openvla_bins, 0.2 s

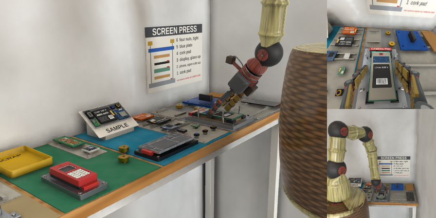R 192 -1 1285, -44 60 67, 65 -30 70, 88. Base. Camera 366, -2 -97 -25

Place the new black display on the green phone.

128 126 127 128 128 128 170 128 128 128
